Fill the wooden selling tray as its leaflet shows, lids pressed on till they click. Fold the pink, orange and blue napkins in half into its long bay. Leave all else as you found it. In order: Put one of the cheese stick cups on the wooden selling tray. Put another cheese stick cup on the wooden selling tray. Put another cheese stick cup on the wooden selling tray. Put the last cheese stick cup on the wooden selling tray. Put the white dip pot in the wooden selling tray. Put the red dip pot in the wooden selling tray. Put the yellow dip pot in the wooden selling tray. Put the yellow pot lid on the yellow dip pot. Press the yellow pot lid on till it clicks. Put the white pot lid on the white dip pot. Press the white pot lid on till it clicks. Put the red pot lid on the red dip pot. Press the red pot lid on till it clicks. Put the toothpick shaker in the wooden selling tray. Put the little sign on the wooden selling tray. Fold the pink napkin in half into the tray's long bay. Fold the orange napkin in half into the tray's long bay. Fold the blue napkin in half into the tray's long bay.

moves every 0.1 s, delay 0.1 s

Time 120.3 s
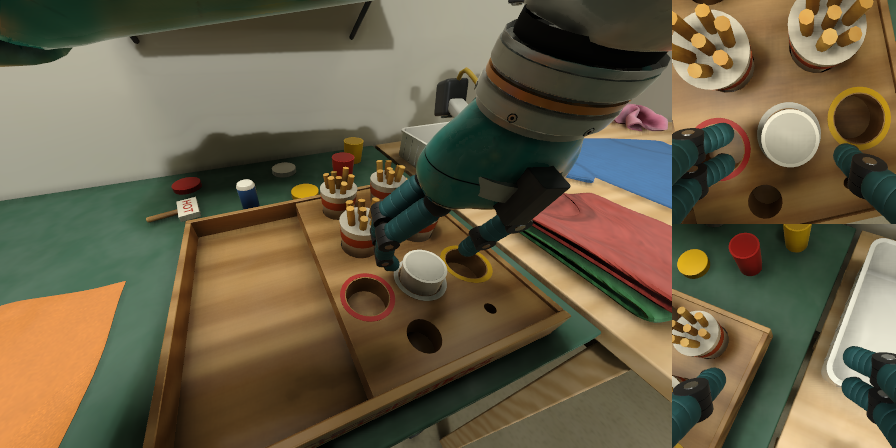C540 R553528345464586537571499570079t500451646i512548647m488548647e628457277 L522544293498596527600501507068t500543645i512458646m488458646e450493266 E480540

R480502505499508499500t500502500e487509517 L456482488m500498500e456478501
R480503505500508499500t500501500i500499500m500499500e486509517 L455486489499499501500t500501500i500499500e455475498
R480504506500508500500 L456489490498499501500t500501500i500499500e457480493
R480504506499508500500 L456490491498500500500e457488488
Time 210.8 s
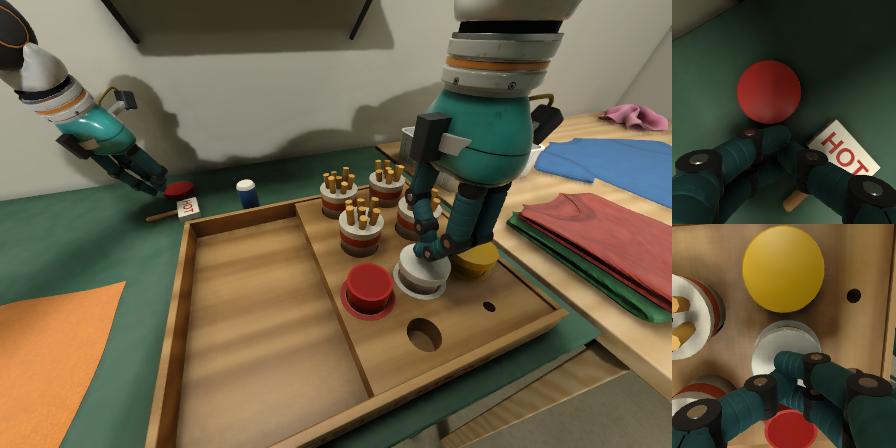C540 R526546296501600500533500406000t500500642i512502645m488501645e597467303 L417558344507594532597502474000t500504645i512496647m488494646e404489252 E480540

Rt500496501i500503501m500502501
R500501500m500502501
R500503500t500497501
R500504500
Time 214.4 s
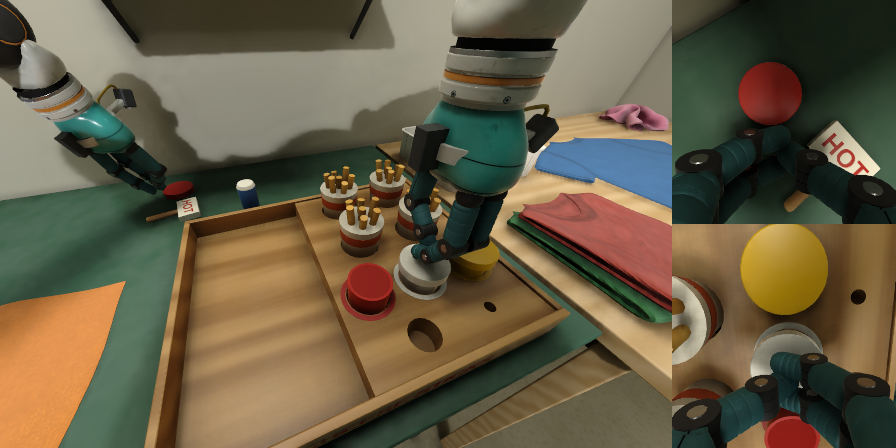C540 R526547296501600500533500406000t500501641i512499644m488498643e597468303 L417557344507594533597502474000t500504645i512496647m488494646e404489252 E480540

R500496500
Ri500482489
Rt500518488i500486492m500486492
Rt500512492i500491495m500491495
Rt500506496i500496498m500496498
Rt500500499i500501500m500501500
Rt500495502i500505502m500505502
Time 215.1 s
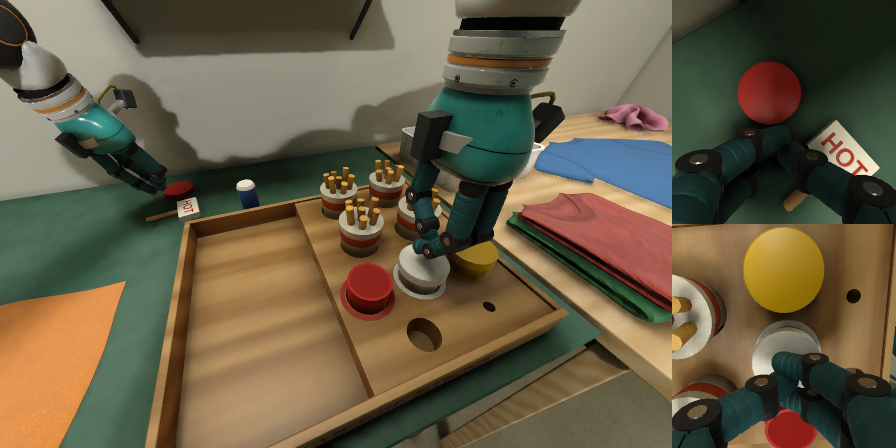C540 R526546297501600500533500406000t500500642i512501644m488500644e597467303 L417557344507594533597502474000t500504645i512496647m488494646e404489252 E480540

R500502499t500495502m500504502
hold
Rt500495501m500503501
Ri500503501m500504501
Rt500495501
Ri500504502
Rt500492502i500507502m500508503
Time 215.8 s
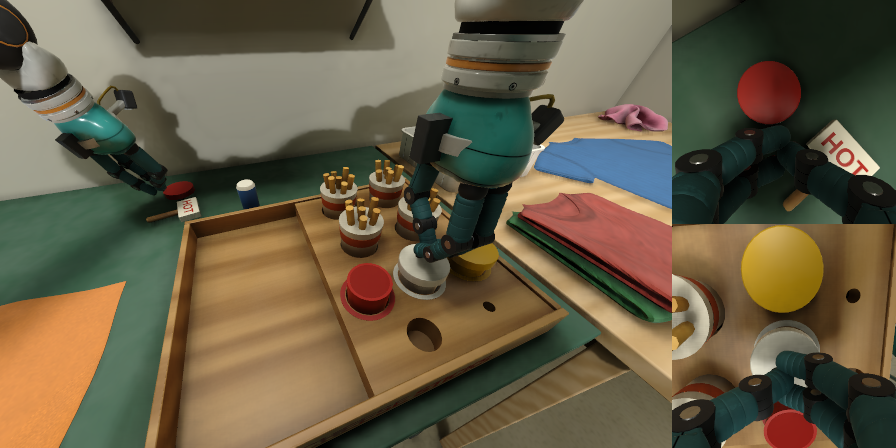C540 R526546296501600500533500406000t500498641i512503645m488501645e597467303 L417558344507594533597502474000t500504645i512496647m488494646e404489252 E480540

Rt500478504i500521504m500522505
Rt500467503i500528502m500534504
Rt500465501i500533500m500533501
Rt500477500i500523499m500524499
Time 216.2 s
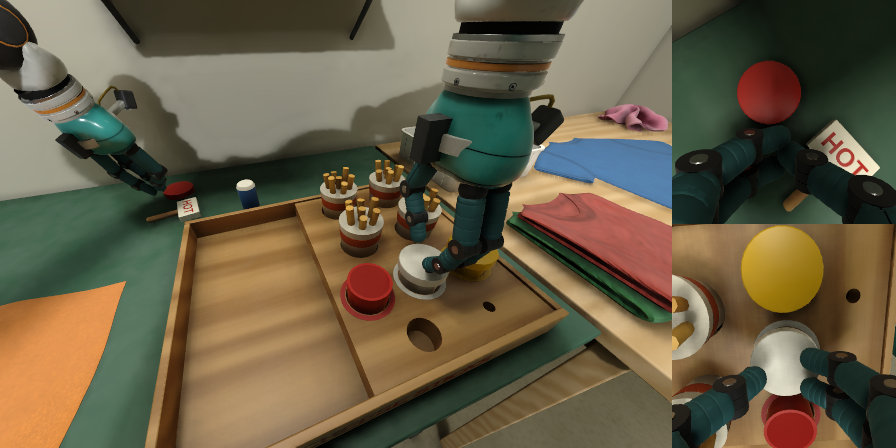C540 R526546296501600500533500406044t500468645i512529648m488529649e597467303 L417558344507594533597502474000t500504645i512496647m488494646e404489252 E480540

Rm500513498
Rt500497500
Ri500501499m500501499
hold
Rt500501500
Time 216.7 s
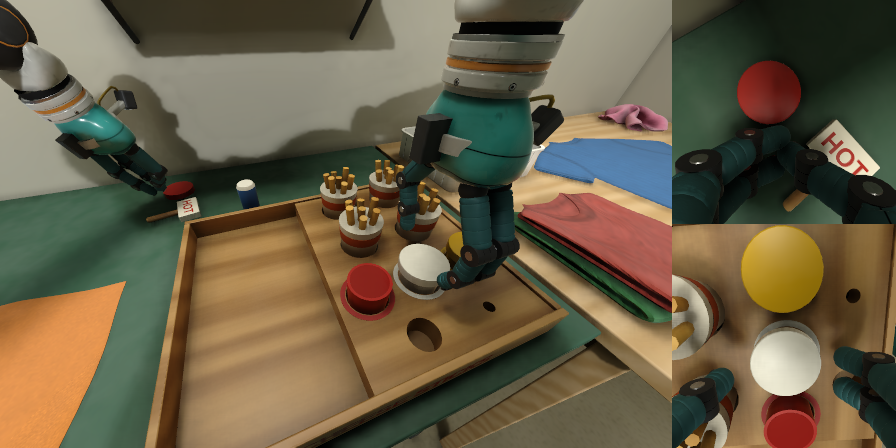C540 R526546296501600500533500406066t500458645i512540647m488541647e597468303 L417558344507594533597502474000t500504645i512496647m488494646e404489252 E480540

Ri500499500m500499500
hold
Rt500501500
hold
hold
hold
R500499500
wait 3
R500502500
R500504500e498499500
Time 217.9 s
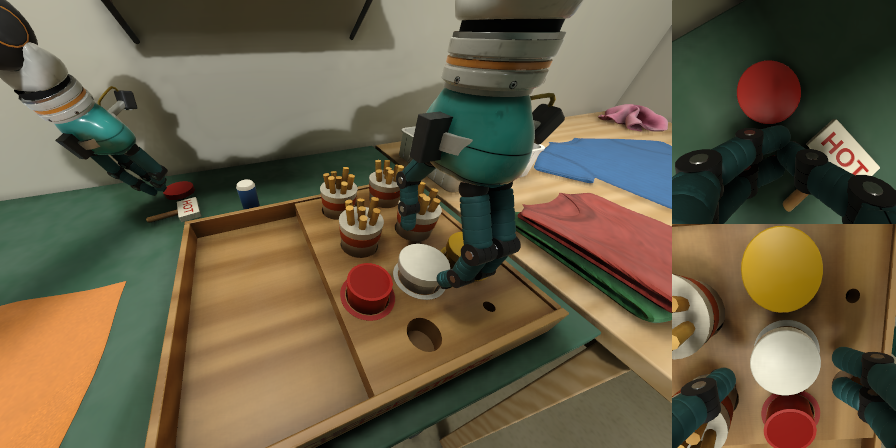C540 R526546296501600500533500406065t500458645i512540647m488541647e597468303 L417558344507594532597502474000t500504645i512496647m488494646e404489252 E480540

R500507500
R500509500
R500511499
R500510500
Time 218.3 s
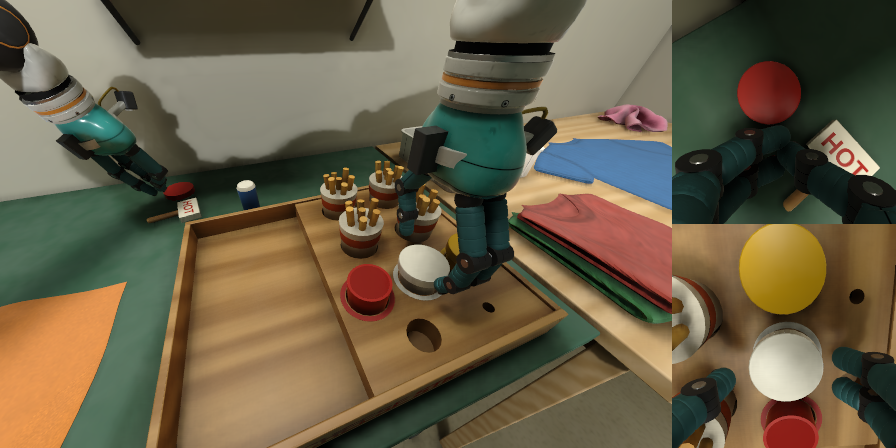C540 R526550296501600500533500406065t500458645i512540647m488541647e596469303 L417558344507594532597502474000t500504645i512496647m488494646e405489252 E480540

R500507501
R500505500
hold
hold
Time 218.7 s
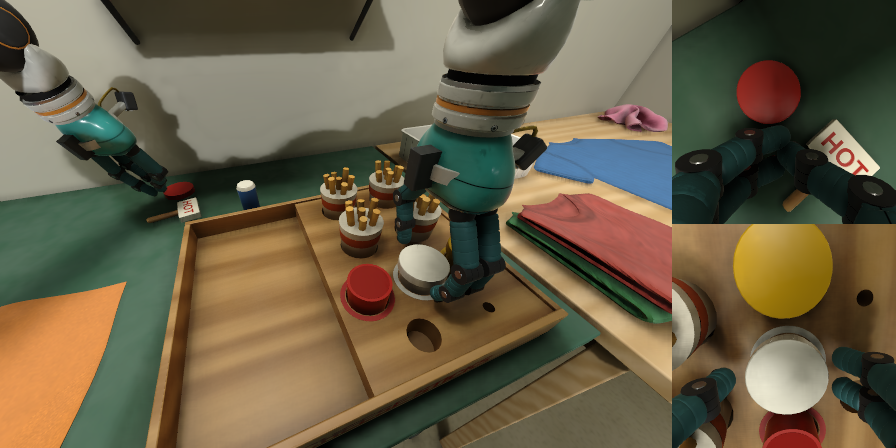C540 R526553296501600500533500406065t500458645i512540647m488541647e596471303 L417558344507594532597502474000t500504645i512496647m488494646e405489252 E480540

hold
Rt500505501i500495500m500495500
hold
Rt500505500i500495500m500495499
Rt500505500i500495500m500495499
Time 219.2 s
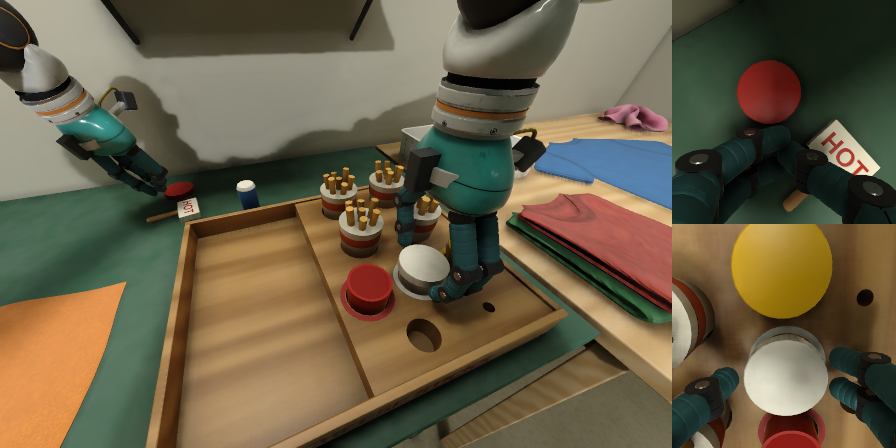C540 R526553296501600500533500406059t500462646i512537647m488538647e596471303 L417558344507594532597502474000t500504645i512496647m488494646e405489252 E480540

Rt500505500i500495500m500495500
Rt500505500i500495500m500495500
Rt500501500i500499500m500499500
Rt500504499i500497499m500497499
Rt500507498i500495499m500495499
hold
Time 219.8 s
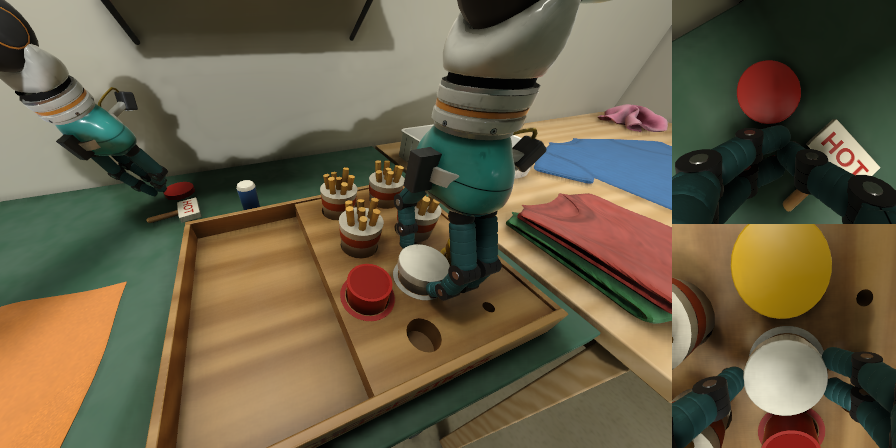C540 R526553296501600500533500406051t500465646i512534647m488534647e596471303 L417558344507594532597502474000t500504645i512496647m488494646e405489252 E480540

Rt500507499i500494499
Rm500494499
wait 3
R500499500
R500497500
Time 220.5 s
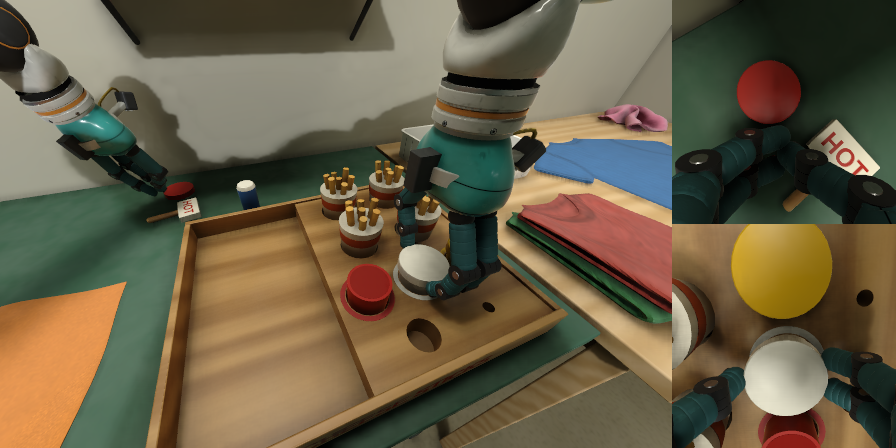C540 R526553296501600500533500406050t500466645i512533647m488534646e596471303 L417558344507594532597502474000t500504645i512496647m488494646e405489252 E480540

R500496500
R500495500
R500496500
R500497500
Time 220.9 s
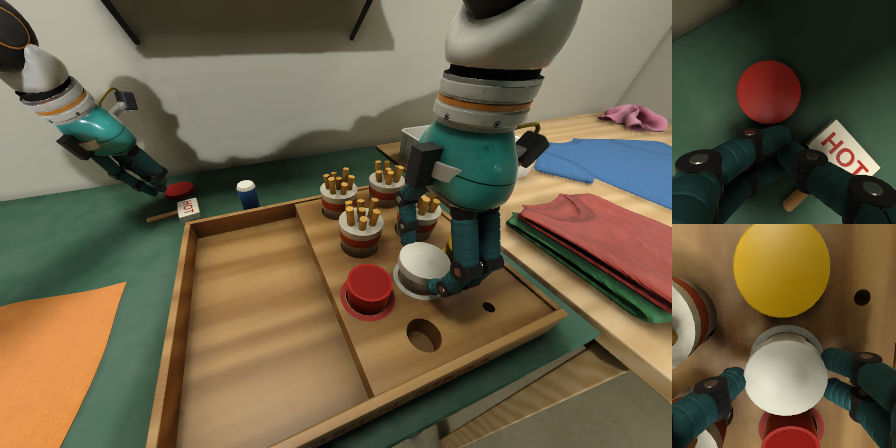C540 R526551296501600500533500406050t500466645i512533647m488534646e596470303 L417558344507594532597502474000t500504645i512496647m488494646e405489252 E480540

R500497500
hold
hold
hold
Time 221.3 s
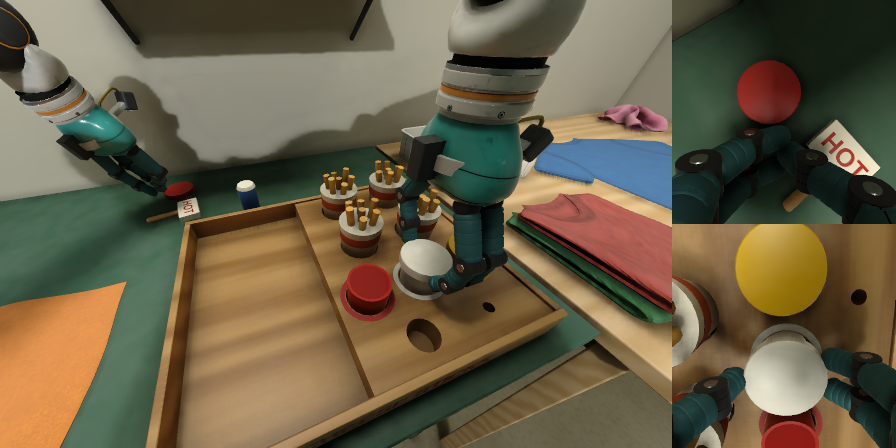C540 R526550296501600500533500406050t500466645i512533647m488534646e596469303 L417558344507594532597502474000t500504645i512496647m488494646e405489252 E480540

hold
R500499500
R500497500
R500496500
R500496500
R500496500
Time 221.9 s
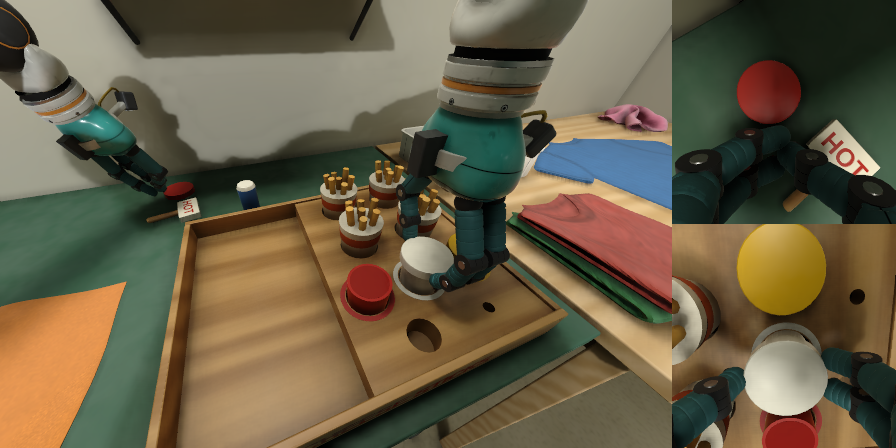C540 R526549296501600500533500406050t500466645i512533647m488534646e597469303 L417558344507594532597502474000t500504645i512496647m488494646e405489252 E480540

R500497500
R500498500
hold
hold
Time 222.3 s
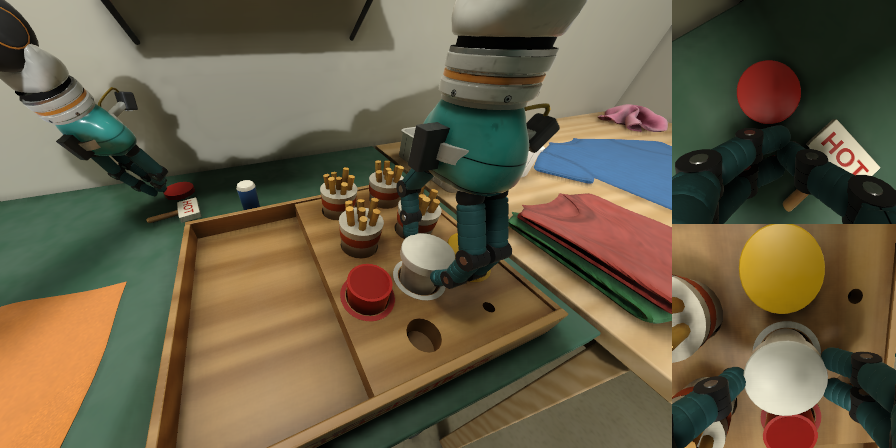C540 R526548296501600500533500406050t500466645i512533647m488534646e597468303 L417558344507594532597502474000t500504645i512496647m488494646e405489252 E480540

hold
R500501500
R500502500
R500504500
R500505500
R500506500
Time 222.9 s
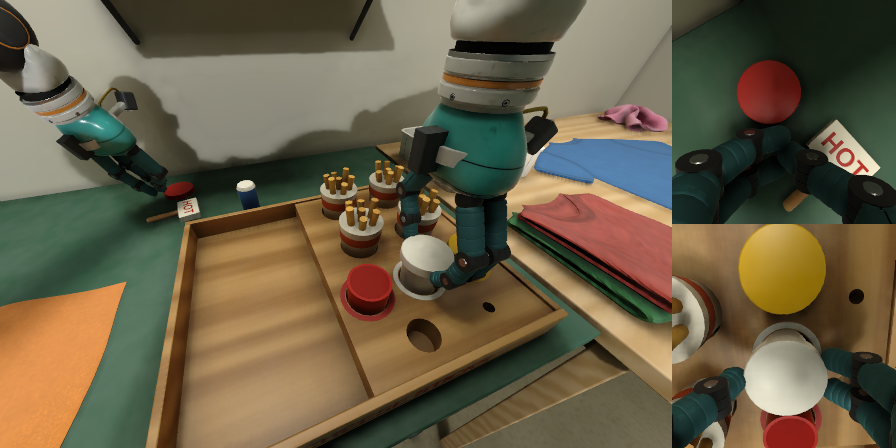C540 R526549296501600500533500406050t500466645i512533647m488534646e597469303 L417558344507594532597502474000t500504645i512496647m488494646e405489252 E480540

R500506500
R500506500
R500505499
R500504499
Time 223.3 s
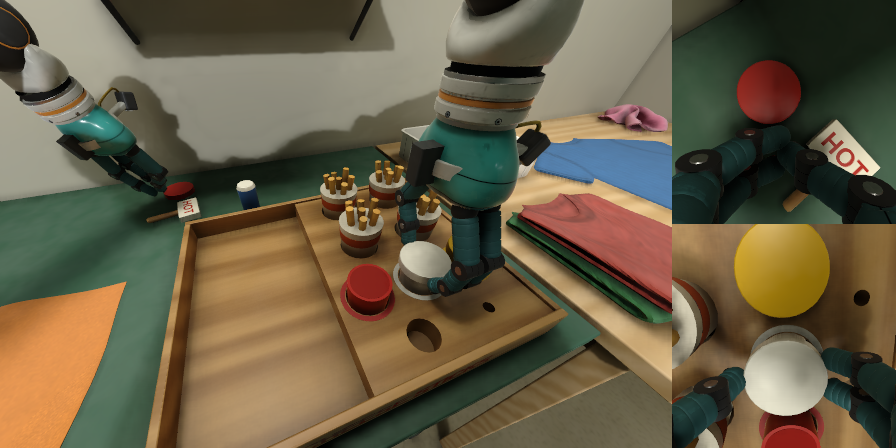C540 R526552296501600500533500406050t500466645i512533647m488534646e596471303 L417558344507594532597502474000t500504645i512496647m488494646e405489252 E480540

hold
R500501500
hold
hold
Rt500505499i500496499m500496499
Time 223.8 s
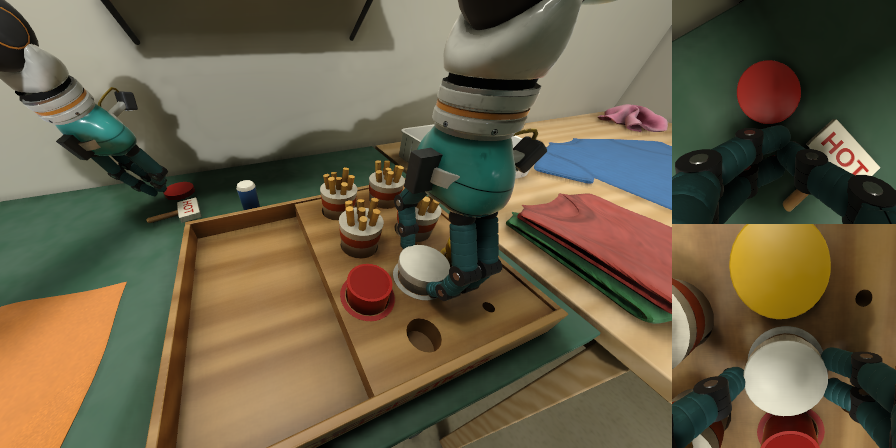C540 R526553296501600500533500406051t500466646i512533647m488534646e596471303 L417558344507594532597502474000t500504645i512496647m488494646e405489252 E480540

Rt500502500i500499500m500499500
Rt500499500i500501500m500501500
Rt500498500i500502500m500502500
Rt500496500i500503500m500503500
Rt500496500i500505500m500504500
Rt500495500m500504500
Rt500497500
hold
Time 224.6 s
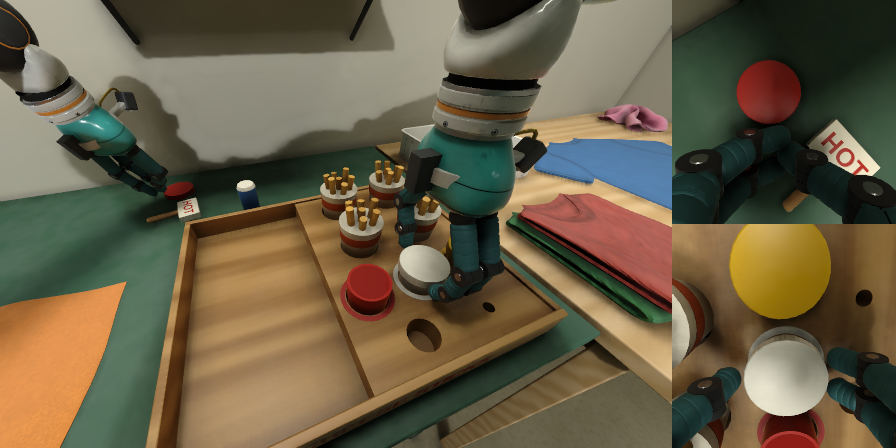C540 R526553296501600500533500406059t500461646i512538647m488538646e596471303 L417558344507594532597502474000t500504645i512496647m488494646e405489252 E480540

Ri500501500
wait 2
R500496500
R500490500
R500481500 L500500501t500500499i500500499m500499500
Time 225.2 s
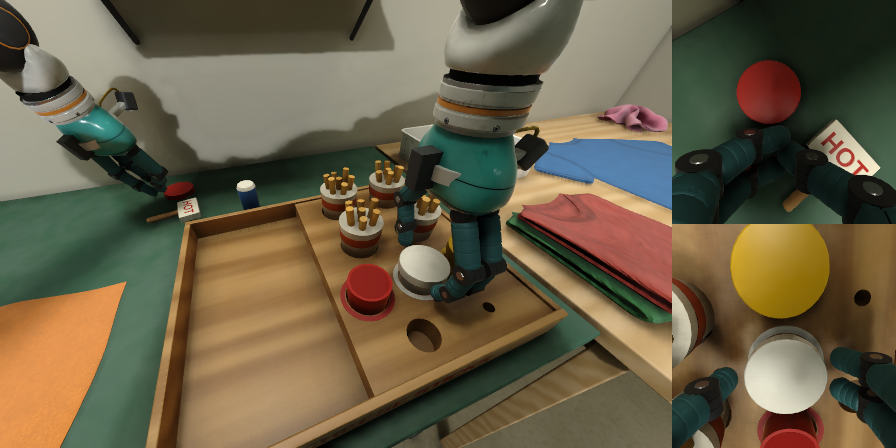C540 R526551296501600500533500406062t500460646i512539647m488539646e596471303 L417558344507594532597502474000t500504645i512496647m488494646e405489252 E480540

R500473500e502481500 Lt500503500i500497499m500498500
R500466500 L500500501t500510501i500491500m500493501
R500465500500499499500 L499500501499501500500t500506501i500495501m500497501
R501473503501495498500 Lt500511501i500490501m500492501
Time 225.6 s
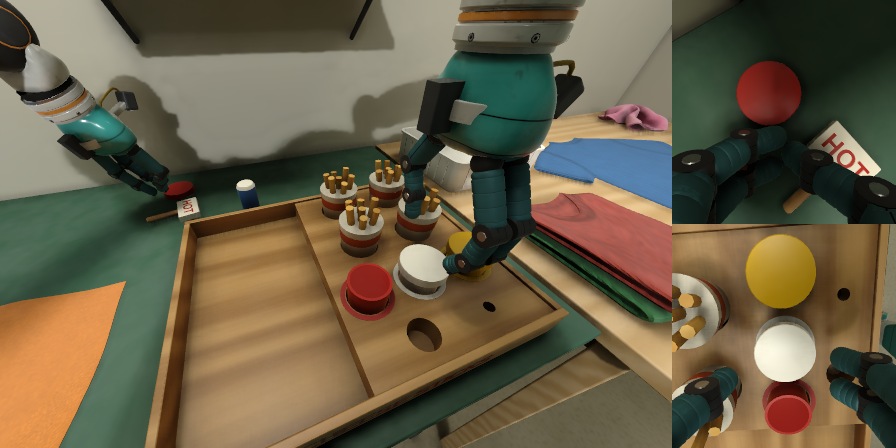C540 R526539296501600500533500406062t500460646i512539647m488539646e597463303 L417558344507594532597502474002t500509645i512491646m488490646e405489253 E480540

R502485506502490497500 L501500501t500504500i500496500m500497500
R503492512503487497500 L500501501t500509500i500491500m500492500
R504494517503486496500 Lt500502500i500497500m500497500
R506495521502486496500 L500500501t500508500i500492500m500492500
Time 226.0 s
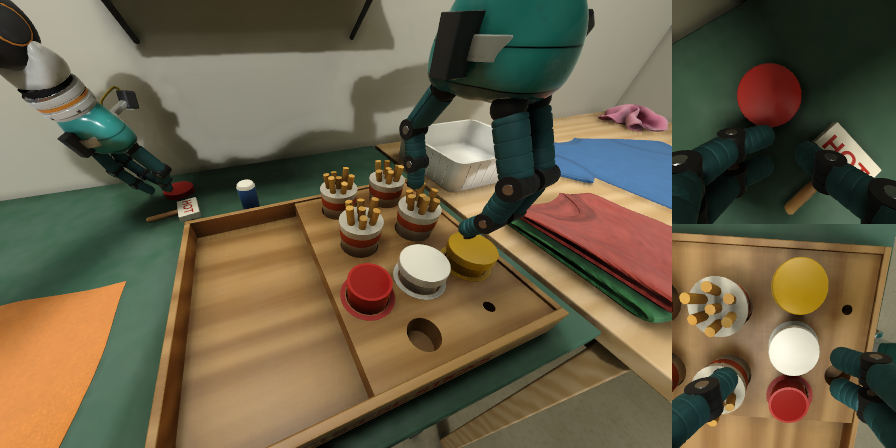C540 R527532300505600504547501412062t500460646i512539647m488539646e597458303 L417558345507595532596502473016t500518646i512484647m488484647e406489254 E480540

R507495524502486496500t500501500i500499500m500499500 L500500501t500503500i500497500m500497500
R507496526503487496500 L500500502t500508500i500492500m500492500
R507497526503487496500 Lt500502500i500497500m500497500
R505498525503486496500 Lt500507500i500492500m500492500
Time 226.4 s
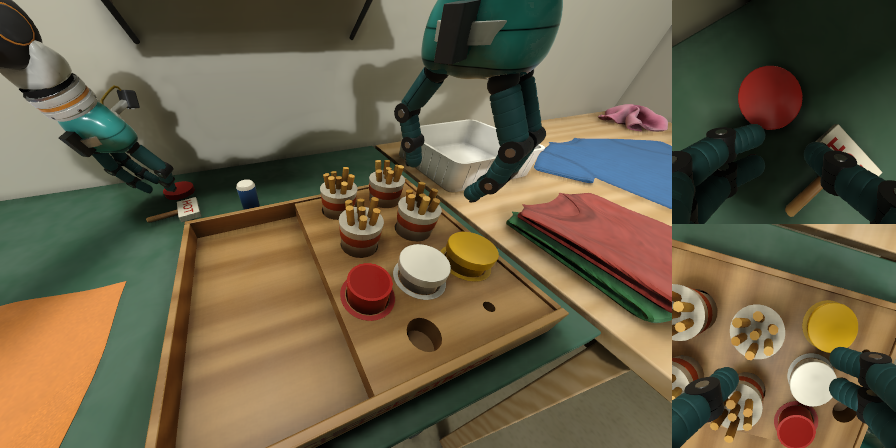C540 R530530310510599509564500423061t500460646i512539647m488539646e597457302 L417558346507595532596502473029t500524646i512478647m488478647e407489254 E480540

R504499524503486497500e498495500 L500500501t500503500i500497500m500497500
R503500521503487497500 Lt500508500i500493500m500492500
R502500519504487498500t500501500i500499500 L500500501t500503500i500497500m500497500
R501500518504486498500m500499500 L500500501t500507500i500493500m500492500
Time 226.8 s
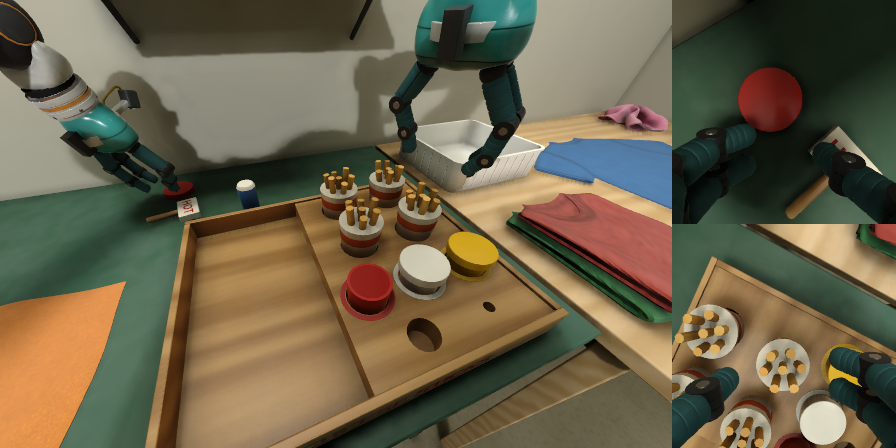C540 R532530321512598516580500440061t500461646i512538647m488539646e597455302 L417558346507595532596502473042t500531646i512471647m488471647e407489255 E480540

R501500518504486498500 L500500502t500502500i500497500m500497500
R501500519504486499500 Lt500507500i500493500m500493500
R501501519504486499500t500501500 L500500501499500500500t500503500i500497500m500497500
R500501518504487499500 L500499501t500508500i500492500m500493500
